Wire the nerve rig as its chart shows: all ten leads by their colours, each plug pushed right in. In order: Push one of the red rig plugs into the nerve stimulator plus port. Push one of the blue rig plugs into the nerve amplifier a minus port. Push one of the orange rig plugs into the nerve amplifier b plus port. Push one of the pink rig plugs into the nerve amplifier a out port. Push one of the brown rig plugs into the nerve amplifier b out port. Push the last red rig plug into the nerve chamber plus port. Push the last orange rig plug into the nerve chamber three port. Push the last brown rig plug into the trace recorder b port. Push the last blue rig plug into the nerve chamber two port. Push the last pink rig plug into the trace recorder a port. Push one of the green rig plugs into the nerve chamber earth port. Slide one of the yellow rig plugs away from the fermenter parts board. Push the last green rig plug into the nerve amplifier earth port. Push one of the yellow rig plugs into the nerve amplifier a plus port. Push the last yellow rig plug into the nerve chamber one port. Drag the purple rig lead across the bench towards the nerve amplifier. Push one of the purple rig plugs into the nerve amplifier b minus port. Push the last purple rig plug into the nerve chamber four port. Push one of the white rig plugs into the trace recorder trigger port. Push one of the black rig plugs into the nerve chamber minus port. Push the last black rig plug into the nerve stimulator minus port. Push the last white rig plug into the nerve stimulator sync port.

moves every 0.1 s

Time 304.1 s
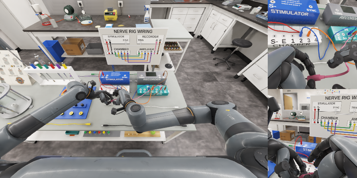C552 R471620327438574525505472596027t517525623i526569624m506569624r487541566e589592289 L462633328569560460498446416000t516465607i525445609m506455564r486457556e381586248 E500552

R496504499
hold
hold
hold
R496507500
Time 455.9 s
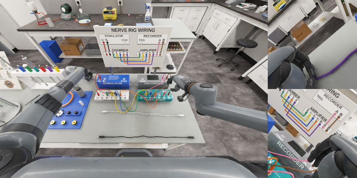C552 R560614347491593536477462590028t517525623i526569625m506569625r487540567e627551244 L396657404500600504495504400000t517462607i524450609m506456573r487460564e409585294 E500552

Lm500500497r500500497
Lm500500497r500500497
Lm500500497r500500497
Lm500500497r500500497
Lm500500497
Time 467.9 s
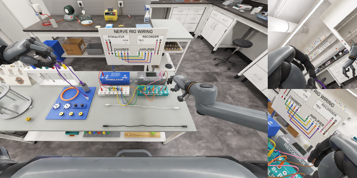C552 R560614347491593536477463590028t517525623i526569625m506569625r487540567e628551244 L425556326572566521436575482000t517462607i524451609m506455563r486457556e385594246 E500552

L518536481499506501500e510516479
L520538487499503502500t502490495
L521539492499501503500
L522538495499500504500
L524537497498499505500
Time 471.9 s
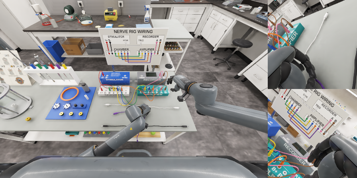C552 R560614347491593536477462590028t517525623i526569625m506569625r487540567e628551244 L518665318501600500435500424000t517462608i524451609m506455563r486457556e436624242 E500552

hold
hold
hold
hold
hold
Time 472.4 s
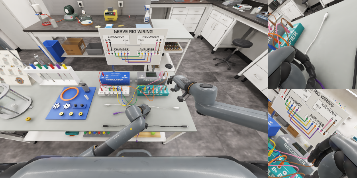C552 R560614347491593536477462590028t517525623i526569625m506569625r487540567e628551244 L518665318501600500435500424000t517462608i524451609m506455563r486457556e436624242 E500552

hold
hold
hold
hold
hold
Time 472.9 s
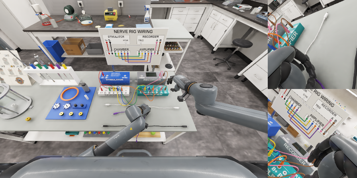C552 R560614347491593536477462590028t517525623i526569625m506569625r487540567e628551244 L518665318501600500435500424000t517462608i524451609m506455563r486457556e436624242 E500552

L500487500e494498508
L500473500501502500500
L500467500501503499500
L499467500501502499500
L500467500501502499500
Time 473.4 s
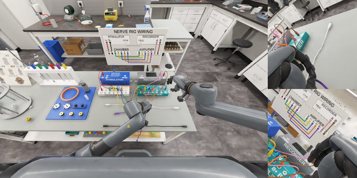C552 R560614347491593536477463590028t517525623i526569625m506569625r487540567e628551244 L518650318502600502432502426000t517462608i524451609m506455563r486457556e433623245 E500552

L500468500501503500500
L500468500500503500500e496497517
L499468501500503499500e495497518
L499468501501503498500
L498468500501504498500
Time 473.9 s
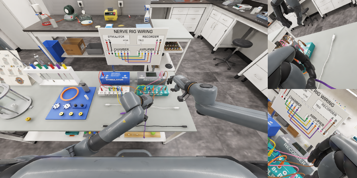C552 R560614347491593536477463590028t517525623i526569625m506569625r487540567e628551244 L518635319504600503429505430000t517462608i524451609m506455563r486457556e433622252 E500552

L498468500502505498500
L498468501502506498500
L497468502502506497500
L496468502502506497500
L495469503502507496500
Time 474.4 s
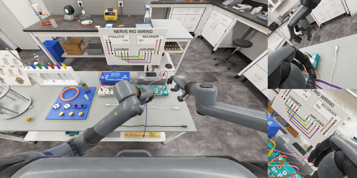C552 R560614347491593536477462590028t517525623i526569625m506569625r487540567e628551244 L517615319510599507422512439000t517462608i524451609m506455563r486457556e433620259 E500552

L495469504502508496500
L495469506502509496500
L494469508503509495500
L493470507503509495500
L492470506503509495500
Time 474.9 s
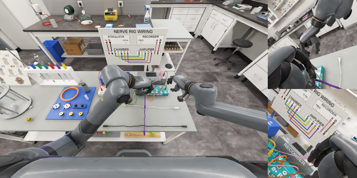C552 R560614347491593536477462590028t517525623i526569625m506569625r487540567e628551244 L514600322519598509415521452000t517462608i524451609m506455563r486457556e433618266 E500552

L490471505503509495500
L487472504503509495500
L482475503502509494500
L478478502502509494500e499499501
L474483501502509494500
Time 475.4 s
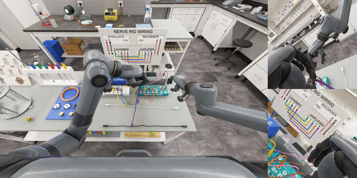C552 R560614347491593536477462590028t517525623i526569625m506569625r487540567e628551244 L507586324530595510411532469000t516462608i524451609m506455563r486457556e432615271 E500552

L471486501502508494500
L469491502501507495500
L468494504501506495500
L468496505501506496500
L468497506501506496500
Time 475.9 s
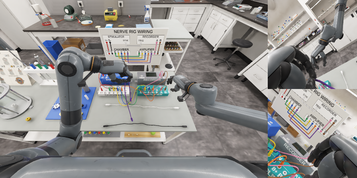C552 R560614347491593536477462590028t517525623i526569625m506569625r487540567e628551244 L489581326542591508411542483000t516462608i524451609m506455563r486457556e428616268 E500552

L468497506500506496500e485497498
L470497505500505496500e481495499
L481498503500503497500
hold
L500500500
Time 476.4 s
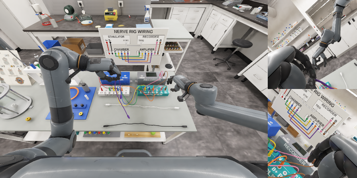C552 R560614347491593536477463590028t517525623i526569625m506569625r487540567e628551244 L479580328547588506413547488000t516462608i524451609m506455563r486457556e423615267 E500552

hold
hold
hold
hold
hold
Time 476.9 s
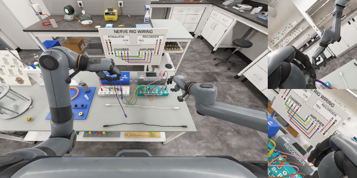C552 R560614347491593536477463590028t517525623i526569625m506569625r487540567e628551244 L479580328547588506413547488000t516462608i524451609m506455563r486457556e423615267 E500552

hold
hold
hold
hold
hold
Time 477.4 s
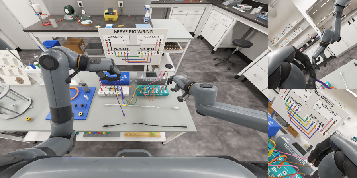C552 R560614347491593536477462590028t517525623i526569625m506569625r487540567e628551244 L479580328547588506413547488000t516462608i524451609m506455563r486457556e423615267 E500552

hold
hold
hold
hold
hold
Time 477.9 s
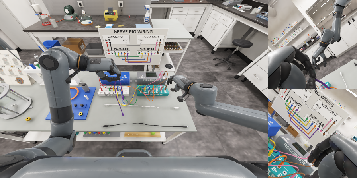C552 R560614347491593536477463590028t517525623i526569625m506569625r487540567e628551244 L479580328547588506413547488000t516462608i524451609m506455563r486457556e423615267 E500552

hold
hold
hold
hold
hold
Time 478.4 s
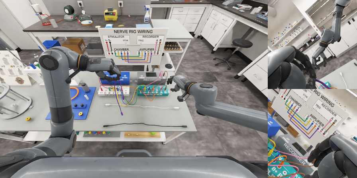C552 R560614347491593536477463590028t517525623i526569625m506569625r487540567e628551244 L479580328547588506413547488000t516462608i524451609m506455563r486457556e422615267 E500552

hold
hold
hold
hold
hold
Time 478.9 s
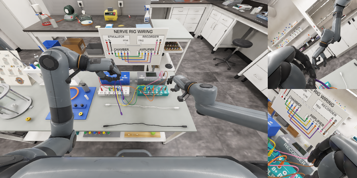C552 R560614347491593536477463590028t517525623i526569625m506569625r487540567e628551244 L479580328547588506413547488000t516462608i524451609m506455563r486457556e422615267 E500552

hold
hold
hold
hold
hold
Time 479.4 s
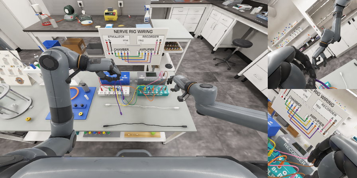C552 R560614347491593536477463590028t517525623i526569625m506569625r487540567e628551244 L479580328547588506413547488000t516462608i524451609m506455563r486457556e422615267 E500552

hold
hold
L508511499500499501500
L516523497500497502500
L521527495500496502500
L522525494500495502500
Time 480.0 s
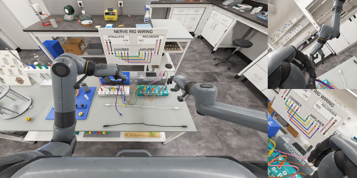C552 R560614347491593536477463590028t517525623i526569625m506569625r487540567e628551244 L483586327545589507412545486000t516462608i524451609m506455563r486457556e424617262 E500552

L523524493500494502500
L523523494500494501500
L523523496500494501500
L524523499500494502500e509506486
L524524499499494503500e510505487
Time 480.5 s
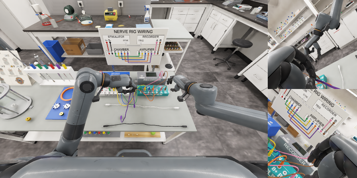C552 R560614347491593536477463590028t517525623i526569625m506569625r487540567e628551244 L495599325541591511413542476000t516462608i524451609m506455563r486457556e427621252 E500552

L523524498499493503500e509504486
L522525497499492503500e508504484
L522525495499492503500e509505484
L521525493499492503500
L521524491499492503500
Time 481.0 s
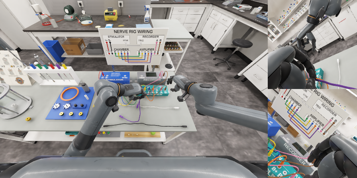C552 R560614347491593536477463590028t517525623i526569625m506569625r487540567e628551244 L508613323534593514414536463000t516462608i524451609m506455563r486457556e432623244 E500552

L521524490499492503500e500501487
L521525491499491503500e499500489
L521526494499491503500e503501492
L521526496498492503500e504501498
L522526498498492503500e504501502
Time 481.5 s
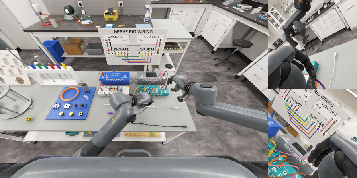C552 R560614347491593536477463590028t517525623i526569625m506569625r487540567e628551244 L520628319525596516420529448000t516462608i524451609m506455563r486457556e433624240 E500552

L522526500498492502500e503500506
L522527500498492502500e502500511
L521527500498492503500e502499514
L521526500498492503500e504499516
L521526500498492502500e506498517
